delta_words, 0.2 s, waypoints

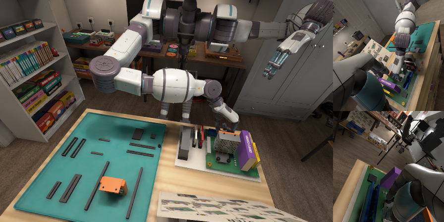R 331 598 526, 0 99 -12, 90 -5 -42, 9, tips 21 37 153, 23 79 155, 9 54 93. L 517 309 656, 0 100 0, 75 0 66, 119, tips 21 12 152, 34 -127 155, 9 -129 155. Base. Camera 694, 4 67 74, 100 -7 0

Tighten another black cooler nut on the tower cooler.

R right 0 tipaway 0 close 1t500500500i499500500m500500499 L right 0 tipaway 0t501500500i500498500m500499500 B500500500
